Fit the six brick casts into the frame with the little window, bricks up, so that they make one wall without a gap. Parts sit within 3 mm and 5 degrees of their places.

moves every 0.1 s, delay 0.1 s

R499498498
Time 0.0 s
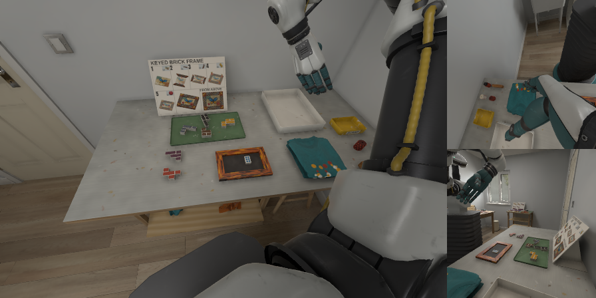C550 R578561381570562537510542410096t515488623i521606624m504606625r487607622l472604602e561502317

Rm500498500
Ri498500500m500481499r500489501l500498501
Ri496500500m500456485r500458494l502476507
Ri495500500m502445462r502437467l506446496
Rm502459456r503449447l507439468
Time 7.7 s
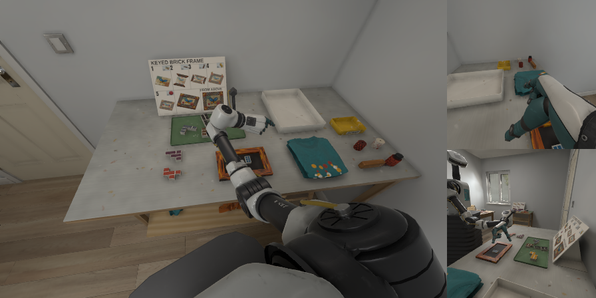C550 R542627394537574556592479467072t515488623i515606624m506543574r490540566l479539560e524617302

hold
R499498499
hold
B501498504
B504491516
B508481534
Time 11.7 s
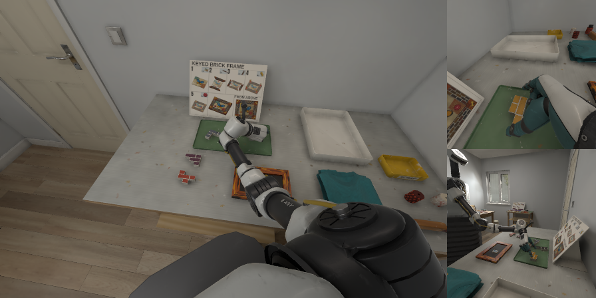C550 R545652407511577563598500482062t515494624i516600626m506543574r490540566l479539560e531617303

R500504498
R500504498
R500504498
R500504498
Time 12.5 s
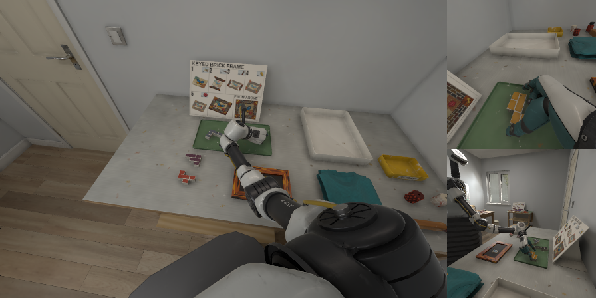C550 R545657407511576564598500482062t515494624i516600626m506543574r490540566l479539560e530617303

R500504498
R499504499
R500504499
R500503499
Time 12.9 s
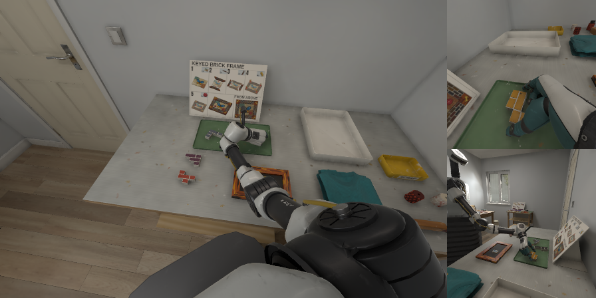C550 R545659407511576563598500482062t515494624i516600626m506543574r490540566l479539560e530617303

hold
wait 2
Rt500506500i500497500
hold
Rt500506500i500497499
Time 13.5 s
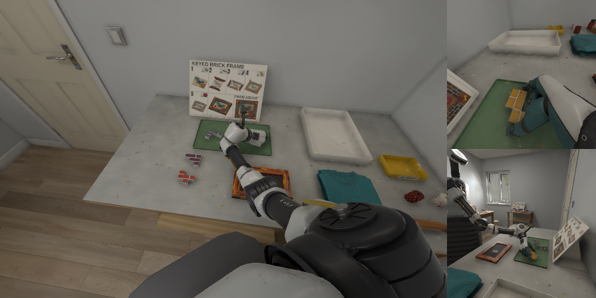C550 R545660407511577563598500482058t515498624i516597626m506543574r490540566l479539560e530617303

Rt499506500i499497499
Rt499506500i499496500
Rt500506500i500494500
Rt500501500i500498500
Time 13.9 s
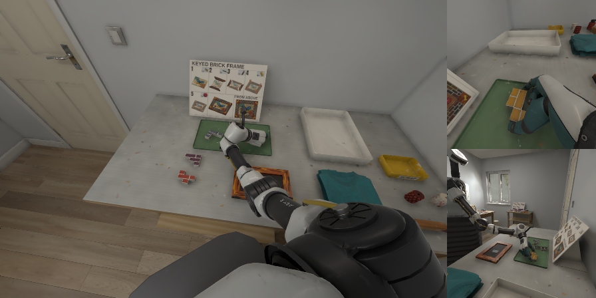C550 R545660407511577563598500482050t515504624i515594625m506543574r490540566l479539560e530617303

Rt501508500i501490501m500500499r500500499l500501499
Rt501517500i501483501m500500497r500500497l500500497
Rt501523499i501478500l501500497
Rm500500497r500500497l501500497
Rt501523499i501478500m500500497r500500497l501501497
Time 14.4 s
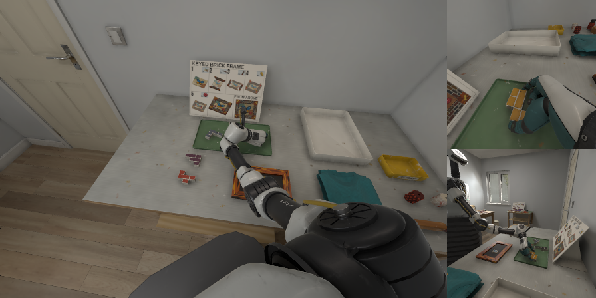C550 R545660407511577563598500482047t515505624i515592625m506544571r490540563l479539557e530617303

Rm500500497
Rm500500497r500500497l500500498
Rm500500497r500501497l500500498
hold
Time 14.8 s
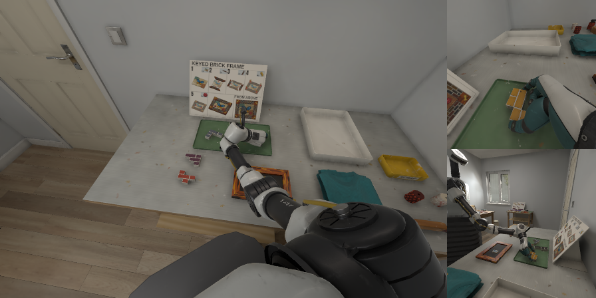C550 R545660407511577563598500482047t515506625i515592625m506544567r490540560l479540554e530617303

R499490498m501500497r500501497l500501498
R499480497500499500500
R500477496500491500500
R501483494500481500500m500501498r500501499l500501499
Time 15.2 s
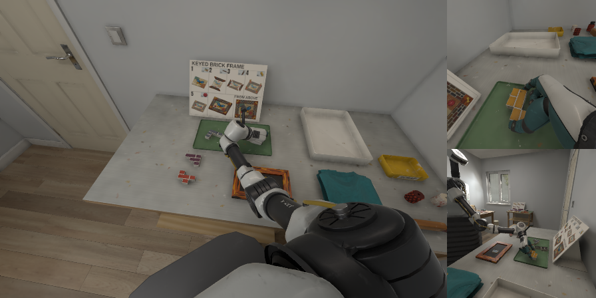C550 R545655406508577564599500487047t515506625i515592625m507544564r490541557l478541552e532619301

R501490492500473500500
R501492491500470500500
R500493491501469500500r499501499
R499494491501469500500
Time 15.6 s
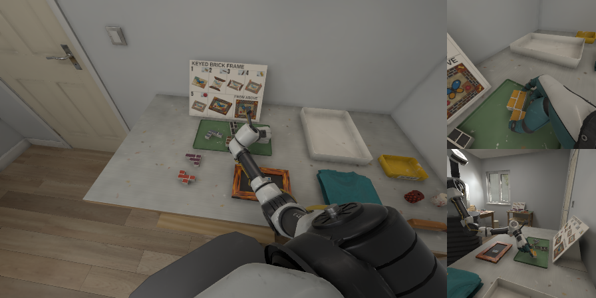C550 R544652404483577562597500526048t515506625i515592625m507545563r490542556l478541551e548625290

R499495491500469500500
R499495491500469500500
R499496491500469500500
R499497490500469500500
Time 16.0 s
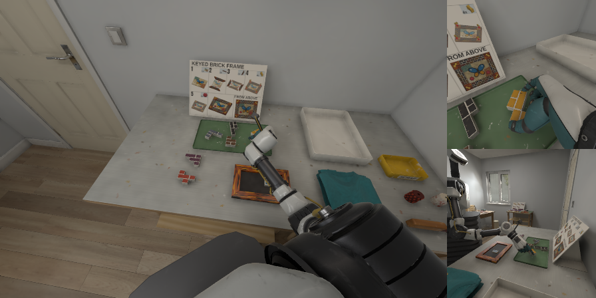C550 R543651400458577549576500565048t515506625i515592625m507545563r490542556l478541551e567623283

R499497491500470500500
R499497491500470500500
R498497491500470501500
R498497491500470501500
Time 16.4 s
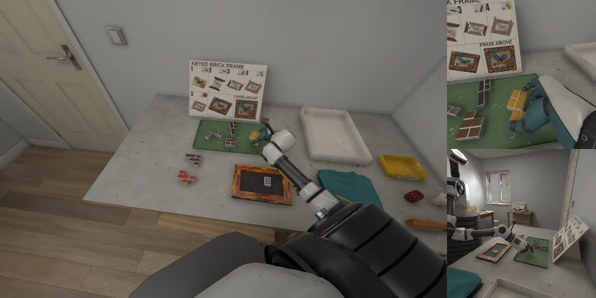C550 R541651395442577527543500590048t515506625i515592625m507545563r490542556l478541551e583613282

R498498491500471500500
R498499491500473500500
R498499491499474500500
R497498491499474500500
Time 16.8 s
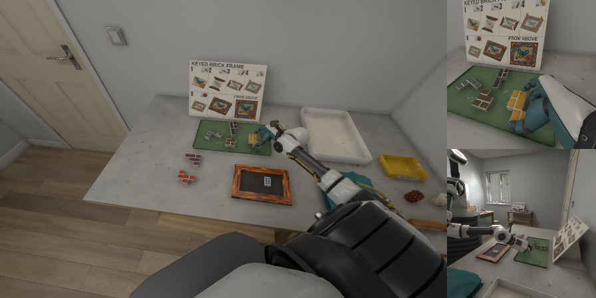C550 R540651391436576503505500600048t515506625i515592625m507545563r490542556l478541551e592603287

R497497490500473500500
R496497488500471500500
R495497486500469500500
R494497484500468500500
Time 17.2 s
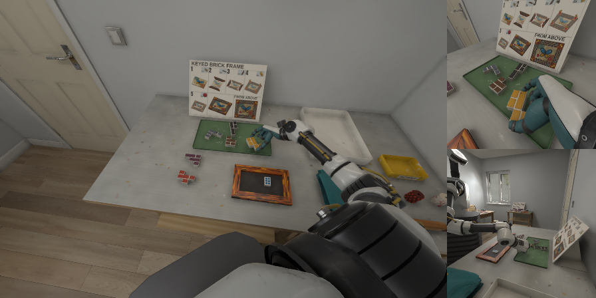C550 R539651385440577478466501594048t515506625i515592625m507545563r490542556l478541551e590599295

R494498483500468500500
R494498481500469500500
R494498479500469500500
R495498476500469500500
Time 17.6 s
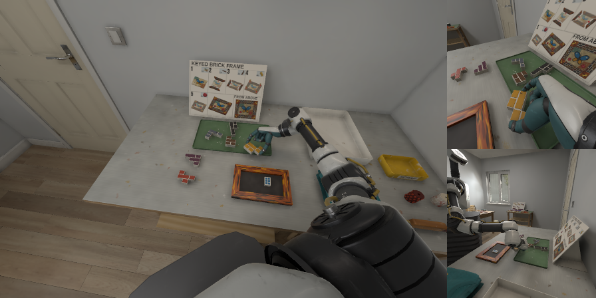C550 R538651377455577454429500571048t515506625i515592625m507545563r490542556l478541551e580600304

R495498473499469500500
R495498466499469499500
R495498460500470499500
R496498456500475499500
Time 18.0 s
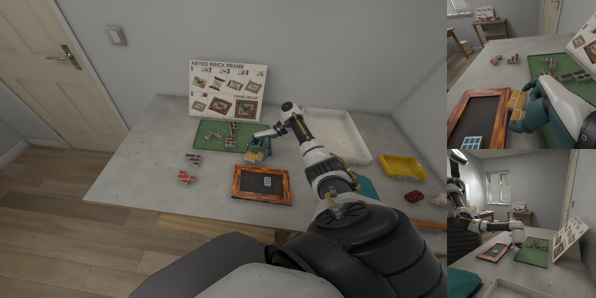C550 R537650364478576439406500535048t515506625i515592625m507545563r490542556l478541551e572602308

R497499454500481500500
R498501457499488500500
R499503464499493500500
R499506475
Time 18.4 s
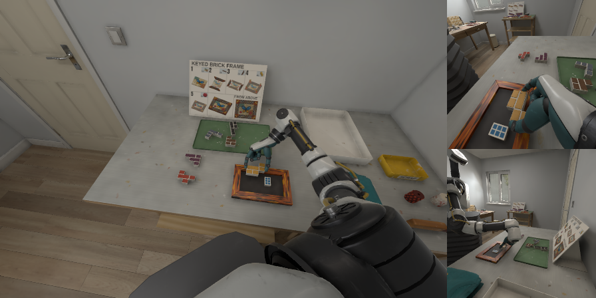C550 R536651348491576436401501515048t515506625i515592625m507545563r490542556l478541551e579605300

R499507484
R499505492
hold
hold
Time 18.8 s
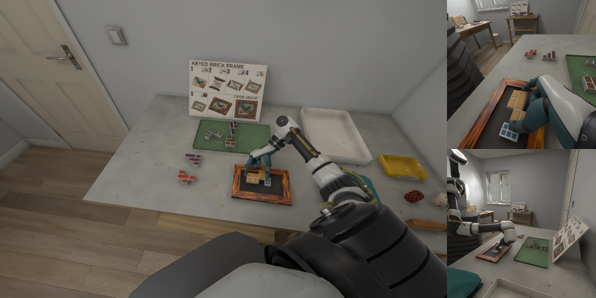C550 R536654344491576436401501515048t515506625i515592625m507545563r490542556l478541551e582605297

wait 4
R499499499
hold
hold
hold
R499499500498500501500
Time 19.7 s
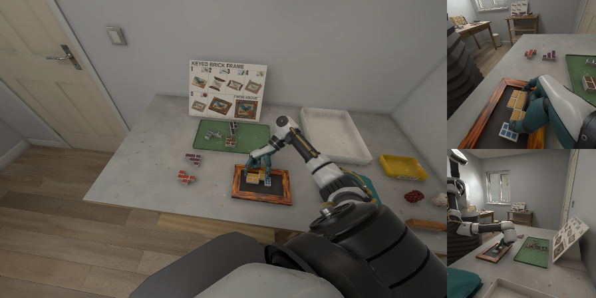C550 R536654344491576436401501515048t515506625i515592625m507545563r490542556l478541551e582606297

R499500502493500503500
R499501502492499504500
R499501501
R499502499499500500500
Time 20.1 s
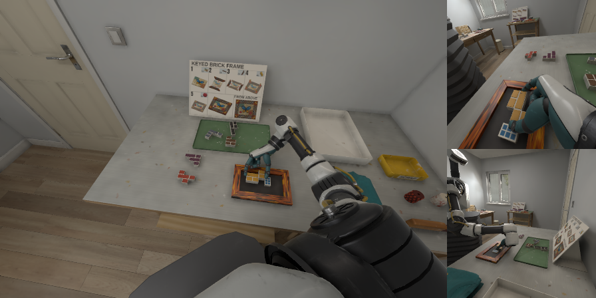C550 R536655344488570430401498514048t515506625i515592625m507545563r490542556l478541551e577607300

R500503498499500499500
R499503498498500498500
R499503499498500498500
R499502500
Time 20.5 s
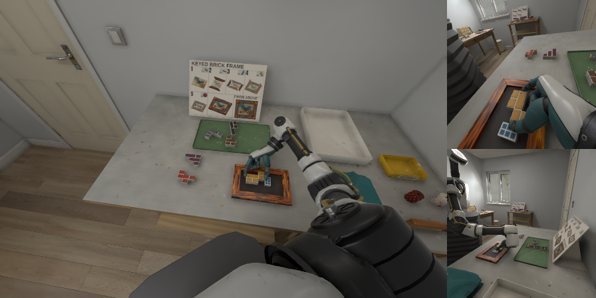C550 R536657344490569428401500514048t515506625i515592625m507545563r490542556l478541551e574608301

hold
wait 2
Rt498522498r500501500
R500498498
hold
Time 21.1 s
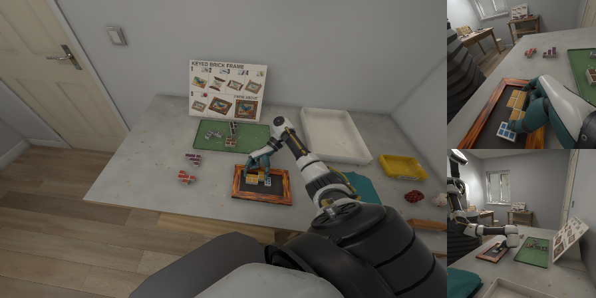C550 R536657345490569428401501514048t517506625i515592625m507545563r490543556l478541551e574608301

hold
hold
Rt499511500i501488501
Rt500499500i500499500
Rt500498500i500502500
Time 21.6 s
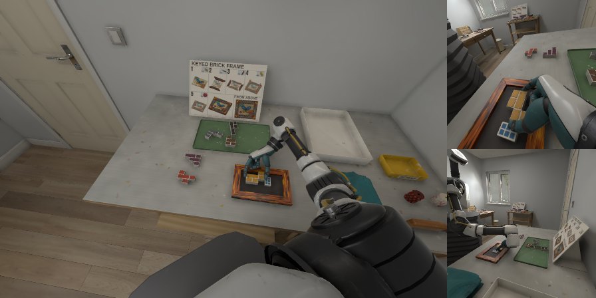C550 R536657344490569428401501514049t516505625i515593625m507545563r490543556l478541551e574608301

Rt500496500i500504500
R499498499
hold
Ri500498500
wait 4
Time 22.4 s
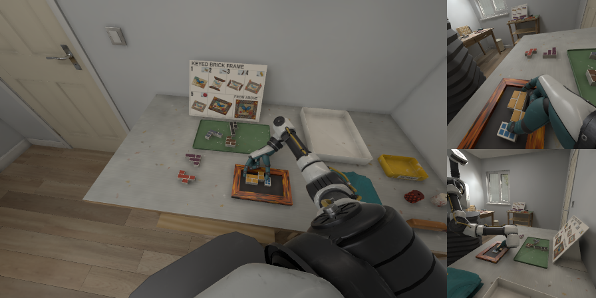C550 R536657344490569428401500514053t516501625i515595625m507545563r490543556l478541551e574608301

hold
R500494499
R500486499
R500480499t500497500m500499504r500498503l500500502
R499480499t499497500m500498507r500499503l500499503
R499485499m500499509r500498506l501497504
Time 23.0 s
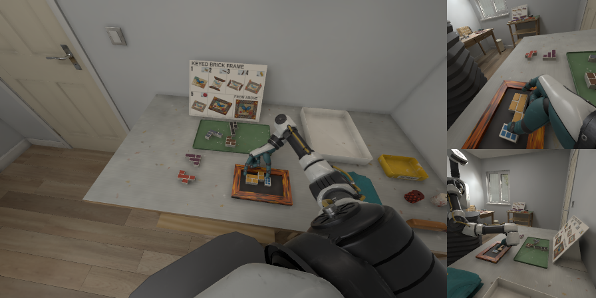C550 R536652344490569428401500514054t516500625i515595625m507544565r490542558l478541552e578606300

R499491499r500500504l501498505
Rm499501504r500500503l500500503
Rr500500502l500500503
Ri500501500m500500502r500500502
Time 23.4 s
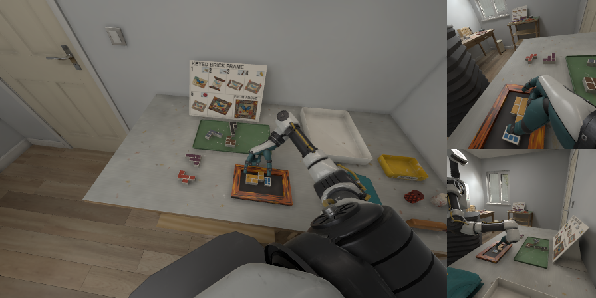C550 R536649344490569428401500514056t515498625i515595625m506544573r490541563l478539557e579605301

R498497499t500496500i500505500r500500502l501500502
R490492499m500500501r500500502
R479486501501502501500
R466482503502504504500r500499501
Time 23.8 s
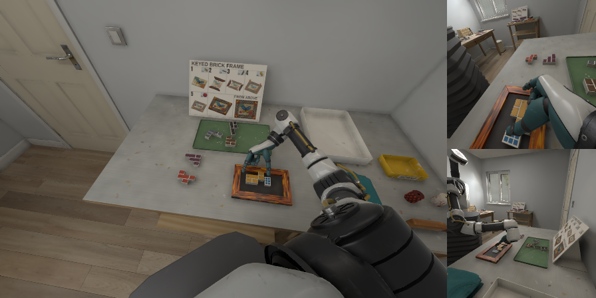C550 R532647345489569428401500515062t515494625i515600625m506543574r490541565l479539559e578605301

R457481505503507507500
R450481506503509509500
R449482507504510510500
R447484506504510510500
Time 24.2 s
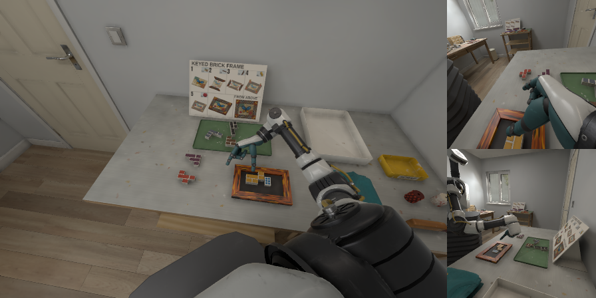C550 R513640348473570433404488526062t515494625i515600625m506543574r490540566l479539559e574609300

R446488505504508508500
R443493502503504504500
R442499499502500499500
R442507496502495494500
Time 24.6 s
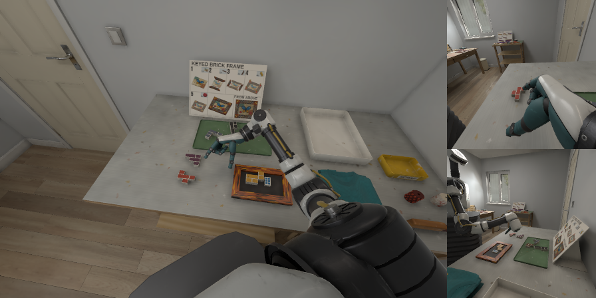C550 R490637349465570438407481531062t515494625i515600625m506543574r490540566l479539559e559616300

R443513494501491490500
R446517492501489488500
R453518492501490488500
R464519493502493491500
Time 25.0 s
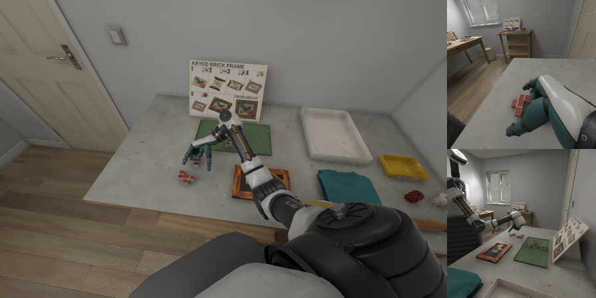C550 R470644347484574435402495518062t515494625i515600625m506543574r490540566l479539559e530618302

R473519495502495495500
R484519496502498497500
R492515498
R497509498501500499500
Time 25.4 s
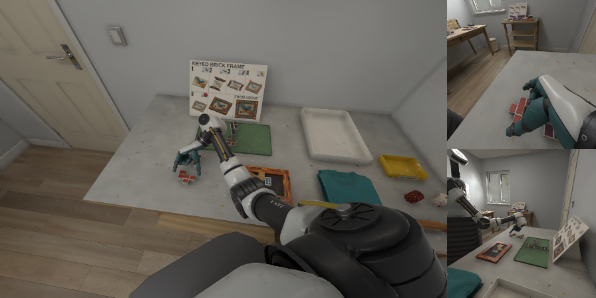C550 R462652345491576436401500514062t515494625i515600625m506543574r490540566l479539559e519616301

hold
R499499499
hold
hold
R499503499
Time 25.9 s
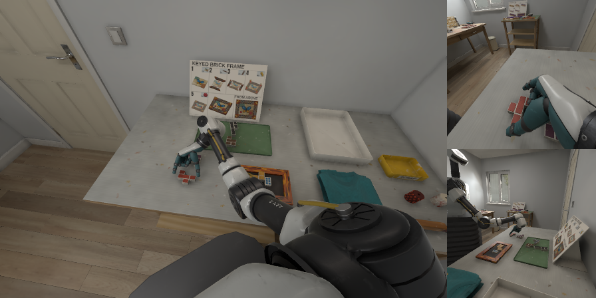C550 R462653346492576436401500514062t515494625i515600625m506543574r490540566l479539559e519616301

R499508499
R499511498
R500512498
R500511499
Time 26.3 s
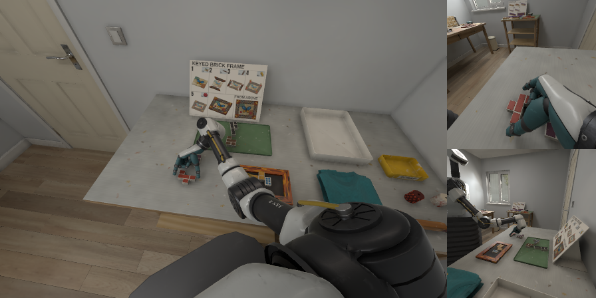C550 R461658345491576436401500514062t515494625i515600625m506543574r490540566l479539559e518616301

R500509499
R499505499
hold
hold
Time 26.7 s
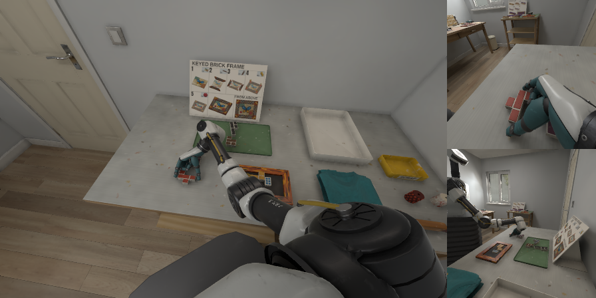C550 R461661346491576436401500514062t515494625i515600625m506543574r490540566l479539559e518616302

hold
Rt500505500i500495500
hold
R500498499i500496500
Rt500504500i500496500
Rt500504500i500496500
Rt500504500i500496500
Rt500499500i500501500
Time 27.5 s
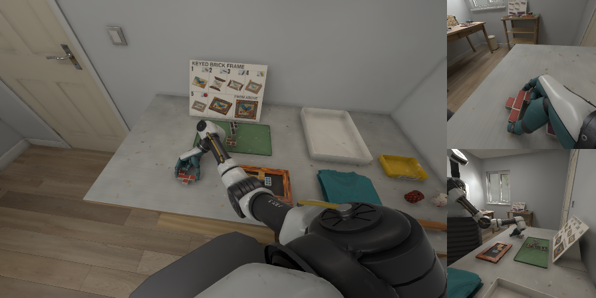C550 R461661346491576436401500514051t515502625i515592626m506544574r490540566l479539559e518616302

Rt500507501i500493501m500500499
Rt500515500i501485500m500500497r500500497l500500497
Rt500521500i501479500
Rm500500497r500500497l501500497
Rt501521499i501480499m500500497r500500497l501501498
Rm500500497l501501498
Rm500500497r500500497l500500498
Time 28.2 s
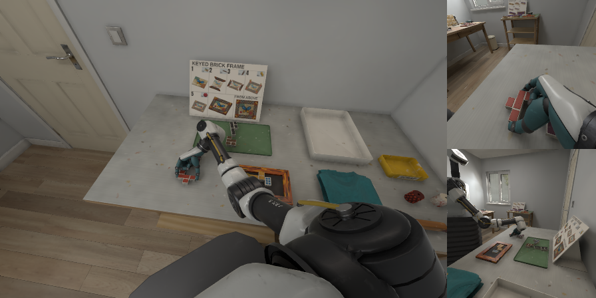C550 R461661346492576436401500514048t515503625i515590626m506544569r490540561l479540555e518616302

Rm500500497r500501497l500500498
R500497498
R500491498m500500497r500501497l500501498
R500484499
R499479499m500500497r500501498l500501498
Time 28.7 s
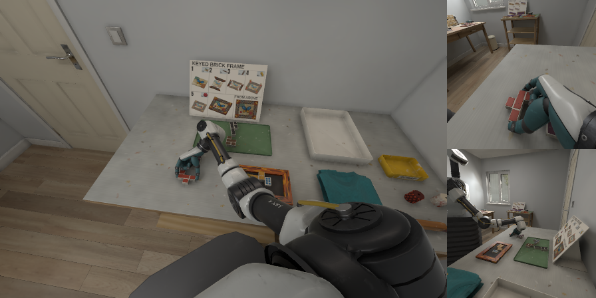C550 R461659345491576436401500514048t515503625i515590625m506544565r490541557l478541552e518616301

R500479499
R500482499m500501498r500501499l500501499
R500486499
R499491499
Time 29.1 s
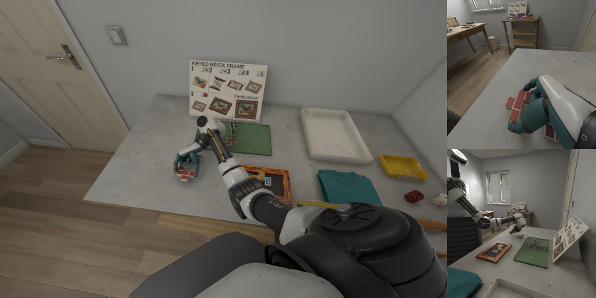C550 R462652346492577436401500514049t515503625i515590625m506544563r490542556l478542551e519616301

hold
hold
hold
B501503497
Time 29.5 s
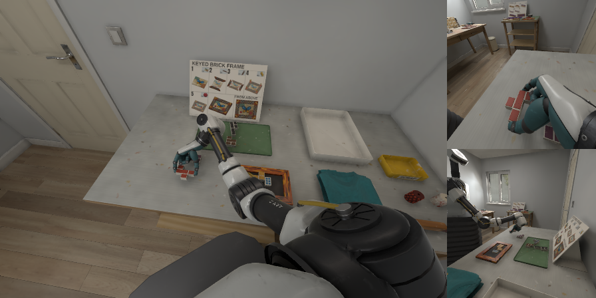C550 R461651346491576436401500514049t515503625i515590625m506545562r490542556l478542551e519616301

B503512488
B507525474
B512537461
B516548451
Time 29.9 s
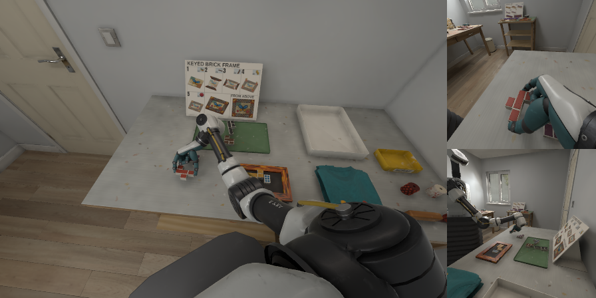C550 R460651345491576436401500514049t515503625i515590625m506545562r490542556l478542551e516616301

B518556442
B520560437
B520561436
B520559438
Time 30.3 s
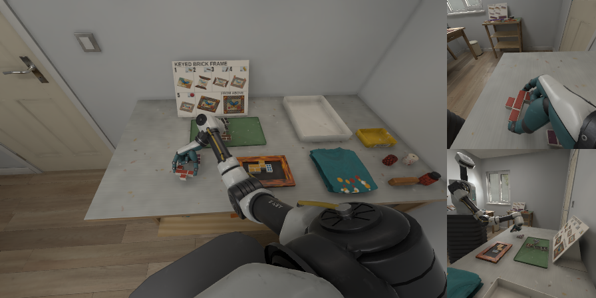C550 R461651346492577436401500514049t515503625i515590625m506545562r490542556l478542551e519616302

B518554443
B515546451
B511537461
R502498499 B507524474
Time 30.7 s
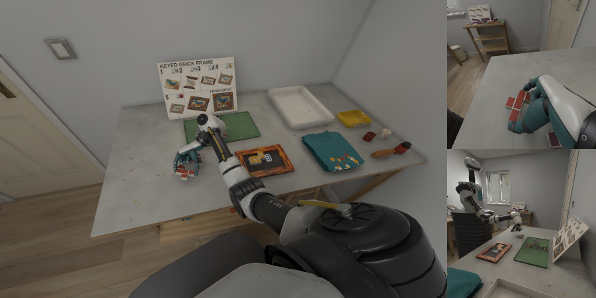C550 R462651346492576436401501514049t515503625i515590625m506545562r490542556l478542551e521616302

B504512487
hold
R503499500500500501500
hold
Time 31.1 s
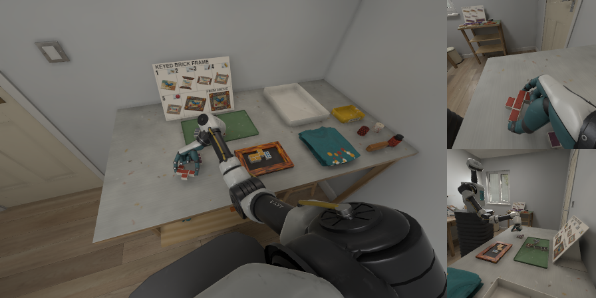C550 R462651346491576436401500514049t515503625i515590625m506545562r490542556l478542551e519616301

hold
R497498498
hold
hold
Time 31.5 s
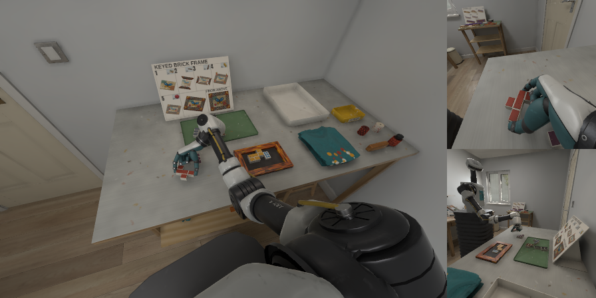C550 R461651345491576436401500514049t515503625i515590625m506545562r490542556l478542551e519616301

hold
R504491500500506500500
R508484501500514501500
R517480504501521502500
